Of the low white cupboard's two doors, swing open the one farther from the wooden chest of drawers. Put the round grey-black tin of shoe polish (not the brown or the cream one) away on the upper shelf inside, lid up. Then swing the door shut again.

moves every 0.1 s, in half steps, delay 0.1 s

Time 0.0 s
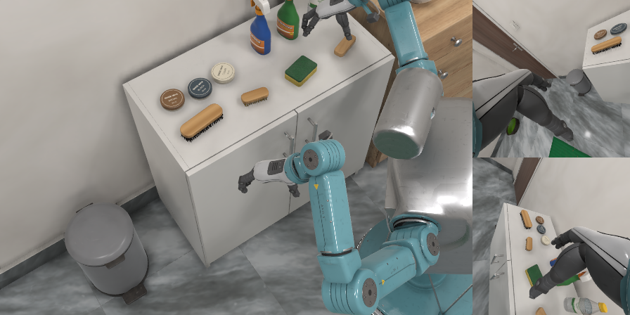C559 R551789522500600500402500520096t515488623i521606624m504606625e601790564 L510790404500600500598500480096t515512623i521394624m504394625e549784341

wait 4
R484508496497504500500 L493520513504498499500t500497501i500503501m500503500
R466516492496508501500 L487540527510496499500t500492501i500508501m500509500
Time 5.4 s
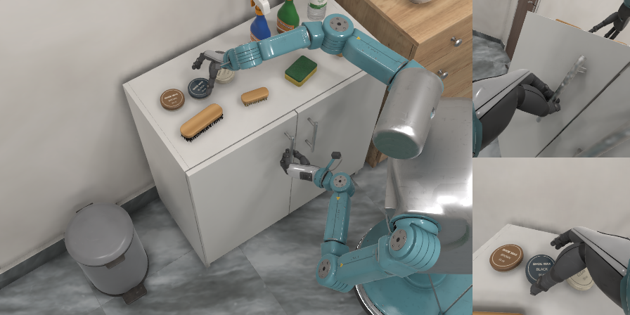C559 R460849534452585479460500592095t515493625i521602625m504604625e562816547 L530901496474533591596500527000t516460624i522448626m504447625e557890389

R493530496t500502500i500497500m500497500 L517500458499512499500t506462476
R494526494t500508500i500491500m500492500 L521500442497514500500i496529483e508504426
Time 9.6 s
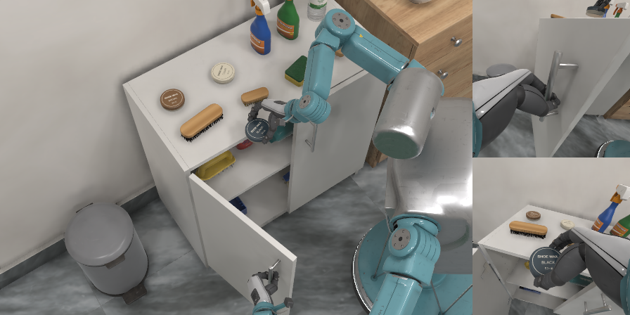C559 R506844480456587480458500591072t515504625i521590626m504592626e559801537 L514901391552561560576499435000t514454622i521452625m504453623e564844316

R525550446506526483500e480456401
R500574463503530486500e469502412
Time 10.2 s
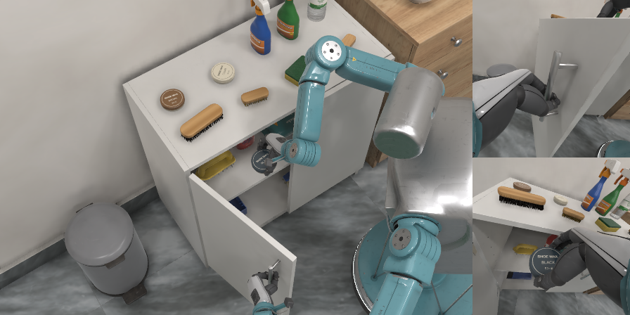C559 R507868468464593494484500599072t515504625i521590626m504592626e550799511 L514901391552561560576499435000t514454622i521452625m504453623e564844316

R475606486500516500500e473608470
R475606489500516500500e480624475
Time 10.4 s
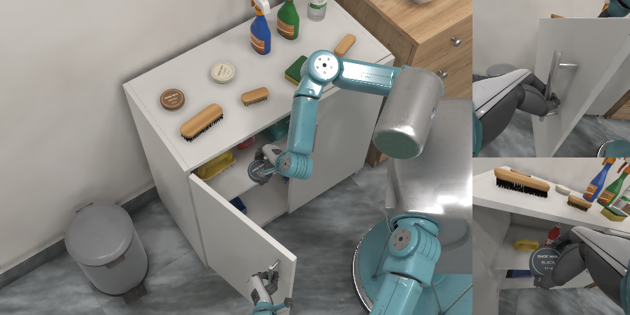C559 R504879466464593496490500599072t515504625i521590626m504592626e547808507 L514901391552561560576499435000t514454622i521452625m504453623e564844316

R473606490499516501500e493628476
R475606494500516503500e503624475
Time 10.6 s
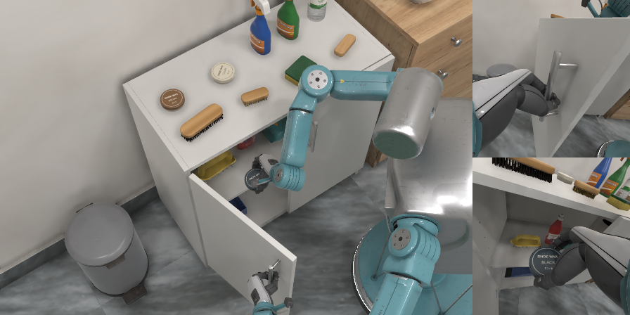C559 R502891466464593499496500600072t515504625i521590626m504592626e545821504 L514901391552561560576499435000t514454622i521452625m504453623e564844316

R476598501500516503500e513614476
R479590507500516503500e520602475
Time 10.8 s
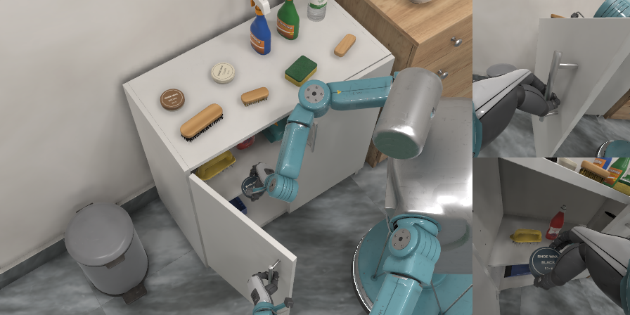C559 R498904465464593501504500600072t515504625i521590626m504592626e546840500 L514901391552561560576499435000t514454622i521452625m504453623e564844316

R483572511501516504500t499511500m501496500e521578479
R487552513500512506500e517554483
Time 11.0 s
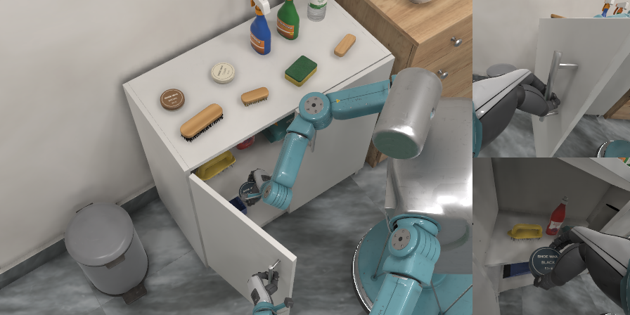C559 R497911466463593503508500600072t515504625i521590626m504592626e547845498 L514901391552561560576499435000t514454622i521452625m504453623e564844316

R493526507500506503500e510528493
R497506503 Lt513466479
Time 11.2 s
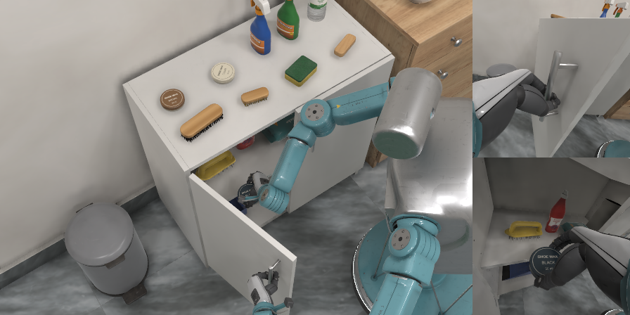C559 R496916468462592505513500599072t514504625i521590626m504592626e549851496 L514901391552561560576499435000t514454622i521452625m504453623e564844316

Li496533478
hold
R499500501499500501500t502511500
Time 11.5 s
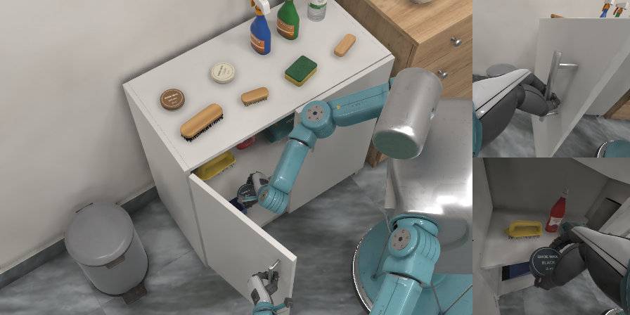C559 R495916468462592505513499599072t514504625i521590626m504592626e549852496 L514901391552561560576499435000t514454622i521452625m504453623e564844316

R482504510499504501500
R466510523500510500500
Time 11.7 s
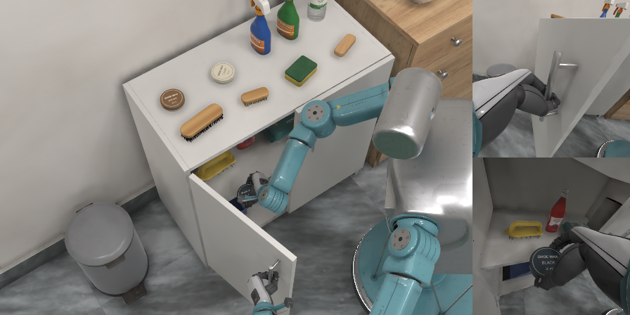C559 R495916468462592505513500599072t514504625i521590626m504592626e549852496 L514901391552561560576499435000t514454622i521452625m504453623e564844316

R458520542500516503500
R463532559500520506500
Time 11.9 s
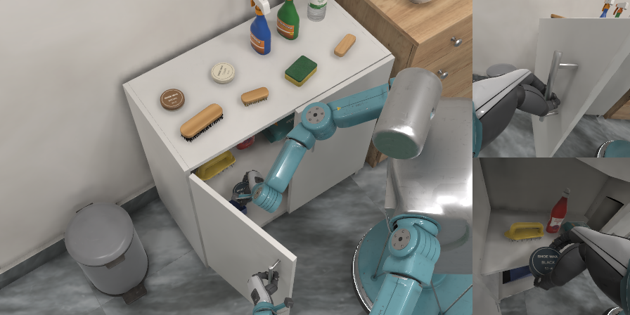C559 R491918471462592507517500598072t515504625i521590626m504592626e549852494 L514901391552561560576499435000t514454622i521452625m504453623e564844316

R473542575501524510500
R484546581503526511500
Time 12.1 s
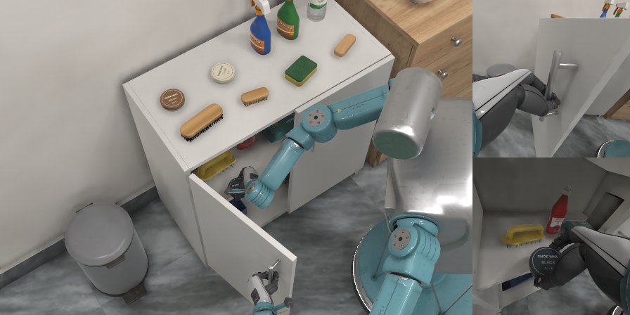C559 R487922478461591510525500597072t515504625i521590626m504592626e550854493 L514901391552561560576499435000t514454622i521452625m504453623e564844316

R492554579503522511500
R496556572504516510500
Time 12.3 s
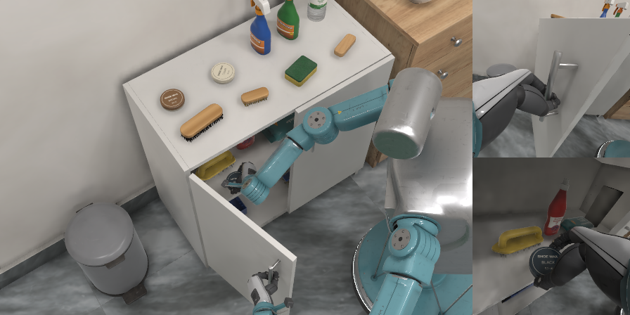C559 R485927487458590515534501594072t515504625i521590626m504592626e551856493 L514901391552561560576499435000t514454622i521452625m504453623e564844316

R499556555504508510500 Lt514466479
R500552537503500508500
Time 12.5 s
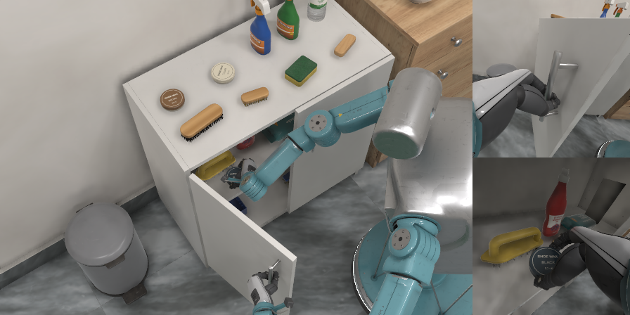C559 R485933495456588518539501592072t515504625i521590626m504592626e553859492 L514901391552561560576499435000t514454622i521452625m504453623e564844316

R501544521503492506500
R501536510501490504500 Lt514466478
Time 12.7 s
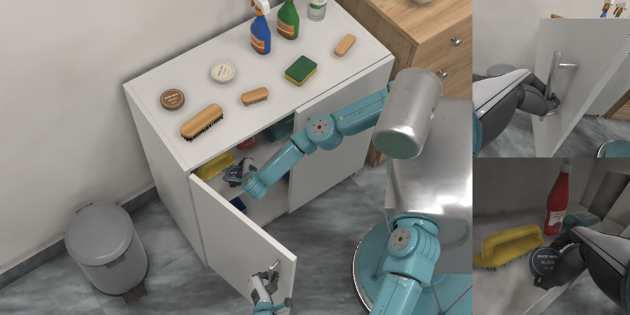C559 R485939498453586518538501592072t515504625i521590626m504592626e554863491 L514901391552561560576499435000t514454622i521452625m504453623e564844316

R500526506501490504500
R500518500501492501500
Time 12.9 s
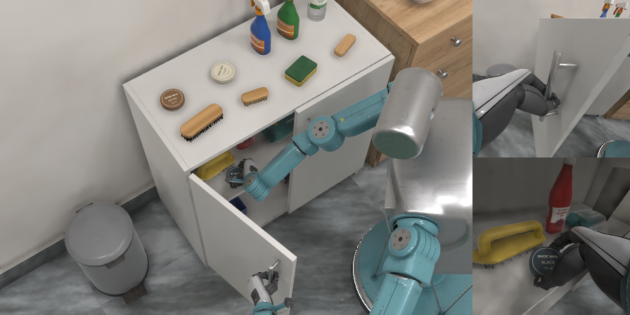C559 R485942499451586517534501594072t515504625i521590626m504592626e556865491 L514901391552561560576499435000t514454622i521452625m504453623e564844316

R501514501500494500500 Li496534477
R501510499500496500500
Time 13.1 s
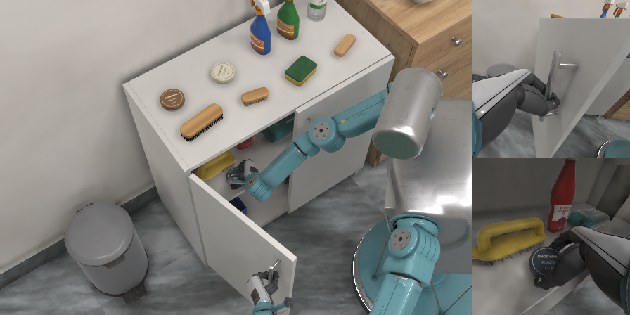C559 R485944499451585516532500595072t515504625i521590626m504592626e556866491 L514901391552561560576499435000t514454622i521452625m504453623e564844316

hold
R500502497500498500500
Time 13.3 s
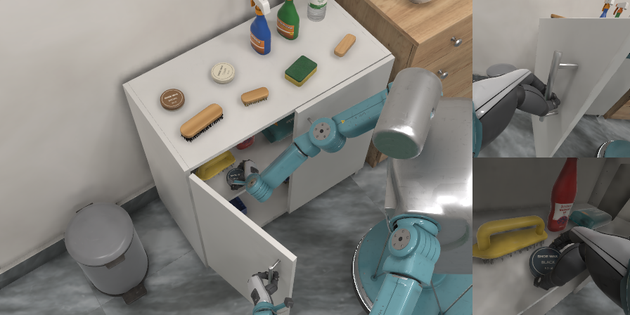C559 R485945499450585516531500595072t515504625i521590626m504592626e557867491 L514901391552561560576499435000t514454622i521452625m504453623e564844316

hold
Lt515466478
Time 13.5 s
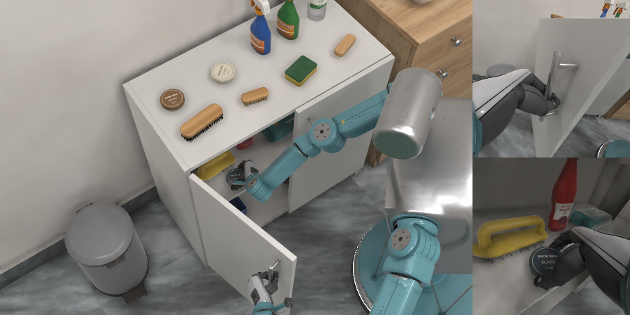C559 R485945499450585516530500595071t516505625i521590626m504592626e557867490 L514901391552561560576499435000t514454622i521452625m504453623e564844316

Rt500508500i500494500
Rt500503500i500498500m500499500
Rt500499500i500501500m500501500
Rt500499500i500501500m500502500
Rt500498500i500502500m500502500
Rt500498500i500502500m500503500
Rt500493500i500506500m500506500
Rt500489500i500507501m500513500
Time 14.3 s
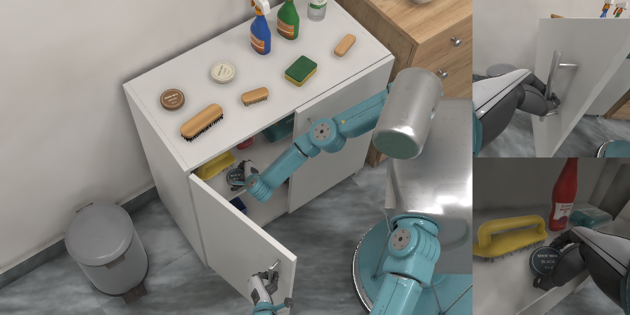C559 R485945499450585515530500595076t516502624i521593625m504594625e557867490 L514901391552561560576499435000t514454622i521452625m504453623e564844316

Ri500507500m500513499
Ri500504500m499510499
